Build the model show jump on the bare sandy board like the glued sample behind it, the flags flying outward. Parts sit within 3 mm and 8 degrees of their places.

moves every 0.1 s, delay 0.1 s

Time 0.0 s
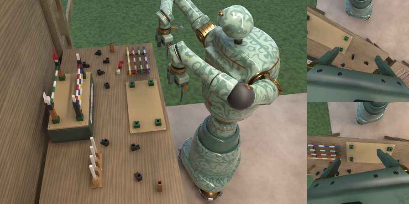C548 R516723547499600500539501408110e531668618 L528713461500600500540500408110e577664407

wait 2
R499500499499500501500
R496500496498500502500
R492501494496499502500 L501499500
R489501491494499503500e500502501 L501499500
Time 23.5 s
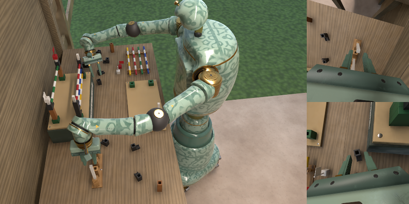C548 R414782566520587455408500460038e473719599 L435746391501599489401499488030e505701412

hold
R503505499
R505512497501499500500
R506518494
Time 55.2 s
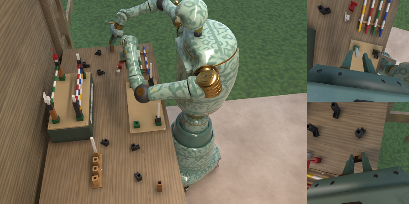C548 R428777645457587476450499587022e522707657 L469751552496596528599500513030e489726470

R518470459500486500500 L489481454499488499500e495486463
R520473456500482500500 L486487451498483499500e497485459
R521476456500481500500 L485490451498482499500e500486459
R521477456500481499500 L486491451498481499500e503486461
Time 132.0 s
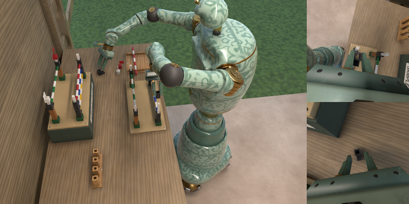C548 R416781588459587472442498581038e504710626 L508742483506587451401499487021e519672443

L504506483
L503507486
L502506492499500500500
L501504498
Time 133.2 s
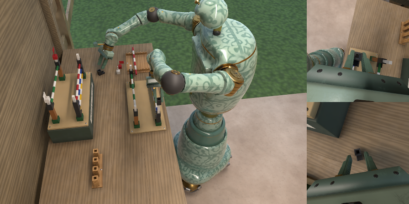C548 R416781588459587472442498581038e504710626 L509746476506587450401500488021e520675436

R493518494 L500531500
R492519493 L500535500
R494516494 L501528500
R496510496 L501517500
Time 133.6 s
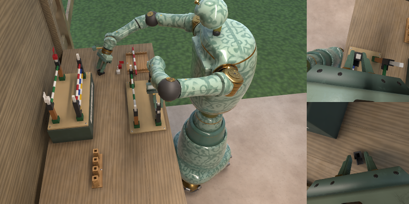C548 R413788586459587472441498581038e501715620 L509759476506587451401500488021e517685436

R499504499 L501508500
hold
hold
R500499500500500499476 L500499500500500500516
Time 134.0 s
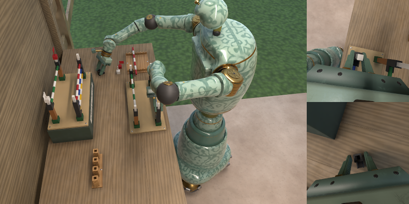C548 R412791585459587472441498581038e500718617 L509764476505587451401500488021e516689436

hold
hold
hold
R501498500 L500498501
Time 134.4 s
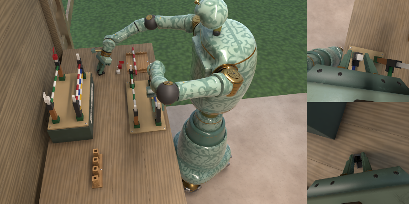C548 R412791585460587472441499581022e500718617 L509763476506587451401500488037e516689436

R501490499 L500491505
R502479499501501501490 L500482507
R509469497501506500500 L500470502
R517463494500511500500 L500462492500500500540e513473490
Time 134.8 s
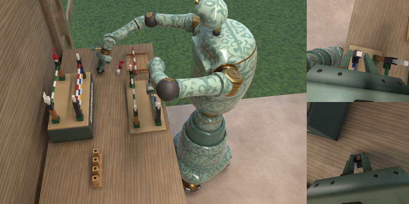C548 R413783584458587474445498583022e501711621 L509756478505587451401500488037e517683438

R520465492500515500500e508464517 L500462477500500500540e520477477
R519470492500518500500 L500465464500500500540e526479468
R517473493500518499500 L500471457499500500537e529485464
R518475494500518499500 L501475455
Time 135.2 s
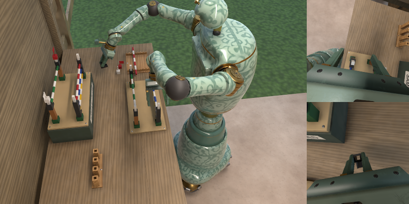C548 R421770581452587485467498594022e504697627 L508741464505587451401499488109e528674425

R518475494500519500500 L500477454
R518474494500519500500 L500479453
R519474494500519499500 L501481451e537495471
R520476493500519499500 L501482452
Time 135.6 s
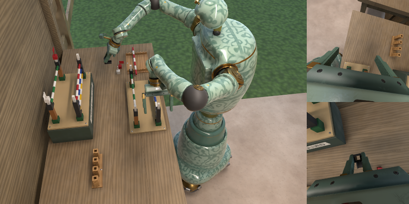C548 R428760579449586497491499600022e506690627 L508733447505587451401499488109e539672413

R521477493500519500500 L500483453
R521477492500518500500 L500486458e529502482
R523478492500518499500 L500490467e522500488
R524480492500519499500 L500494478
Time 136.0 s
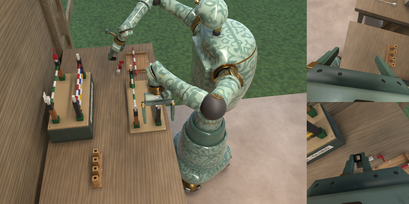C548 R438749575450586512522500598022e507680624 L508726426505587451401499488109e556673402

R525482491500519500500 L500497489
R526484490501518499500
R528488490501519499500
R530492489500519499500
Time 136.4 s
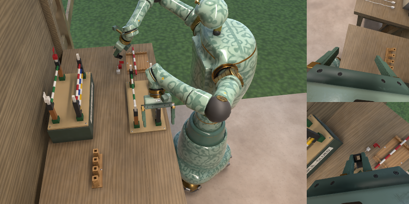C548 R449742571455586525549500587022e506673618 L508725424505587451401499488109e557673401

R531496489500519499500
R531498488500519500500
R532500488500518500500
R532500488500518499500
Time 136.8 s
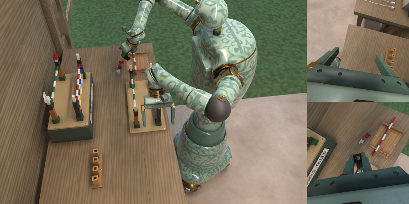C548 R461741566462586535569501573022e505670612 L508725424505587450401499488109e557673401

R532500488500519499500
R532500488500519499500
R532500488500518499500
R532499488500518500500
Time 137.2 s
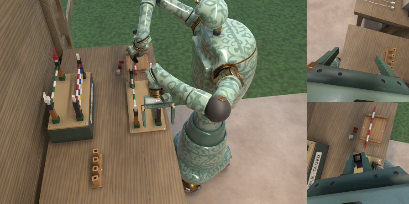C548 R474741561474586544586501551022e503668604 L508725424505587450401499488109e557673401

R532500488500518500500
R532500488500518499500
R533500487500518499500
R533500487500516500500
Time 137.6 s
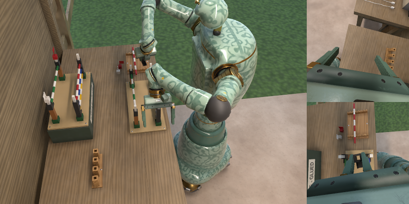C548 R490741554488586549598501522022e501670595 L508725424505587450401499488109e557673401

R527502490500511500500
R518503493500505499500
R509502496
hold
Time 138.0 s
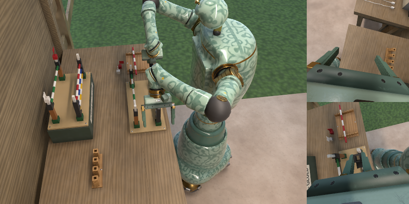C548 R499742550493586550599501512022e499672591 L508725424505587450401499488109e557673401

hold
hold
hold
R499501510499500501500
R498503519
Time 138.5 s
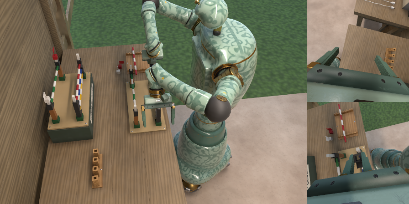C548 R498742551493586550599501512022e499672592 L508725424505587450401499488109e557673401

R498506520
R499507515
R499506508
R500504502
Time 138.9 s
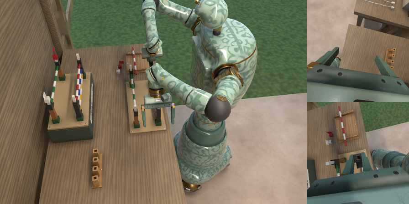C548 R498745558493587549599501512022e500673599 L508725424505587450401499488109e557673401

R501504500
R501504500
hold
hold
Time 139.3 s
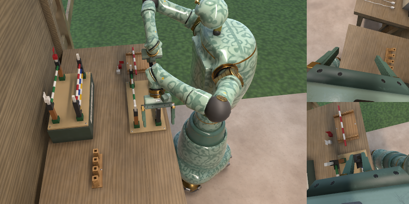C548 R498747558493587550599501512022e499675599 L508725424505587450401499488109e557673401

hold
R501510500
R501521500
R500531499
R500534499
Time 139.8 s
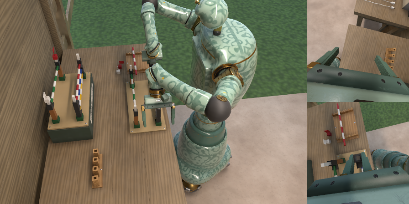C548 R498751558493587550599501512022e498678599 L508725424505587450401499488109e557673401

R500528500
R500518500499500501516 L501499500
R501508500
R501502500500500500500
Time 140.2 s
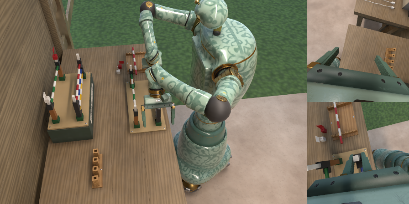C548 R498764558493587549599502512038e495687597 L508725424505587450401499488109e557673401

hold
R500498499
R501491496
R501481493
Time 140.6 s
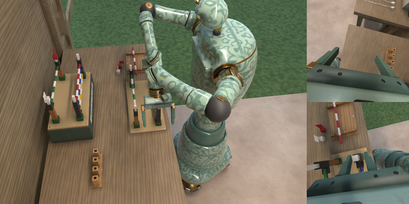C548 R498764558493587550599501512038e495687597 L508725424505587450401499488109e557673401

R499468495
R496459502500500500491
R491458516
R487463529
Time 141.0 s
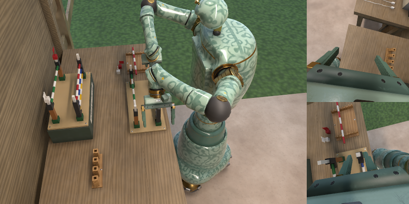C548 R497751556493587549599502512028e498678597 L508725423505587450401499488109e557673401

R483472539
R480481544
R479491546
R479501546
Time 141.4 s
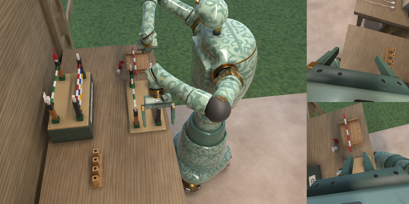C548 R489738575493587549599501512029e508668617 L508725424505587450401499488109e557673401

R479512545
R480521542
R482529539e507515522
R483535536
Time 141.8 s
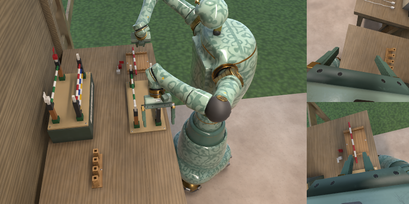C548 R480744594493587549599501512029e513673629 L508725424505587450401499488109e557673401

R485539531
R487543529
R487545527e498532512
R488546525e498533511
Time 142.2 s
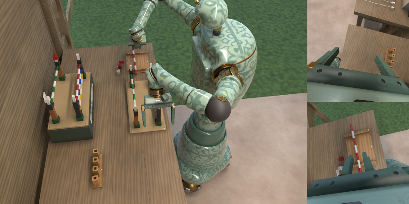C548 R474761607493586550599501512029e513685635 L508725424505587450401499488109e557673401

R490544523
R492539520
R495529515
R498519510
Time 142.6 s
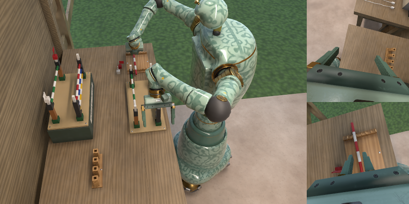C548 R470777616493586550599501512029e513693637 L508725424505587450401499488109e557673401

R499510505
hold
hold
hold
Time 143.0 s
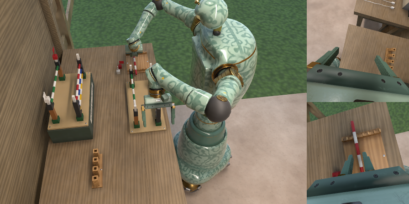C548 R469782619493586550599501512029e512696638 L508725424505587450401499488109e557673401

R501505503
R501510506
R500515508
R499517509501500500500
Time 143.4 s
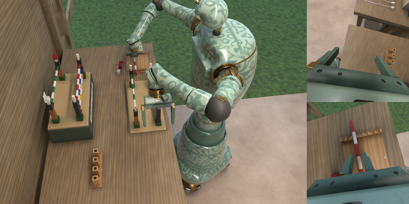C548 R469786621493586550599501512029e513699638 L508725424505587450401499488109e557673401

R500514508
R500510505
R500505503
hold
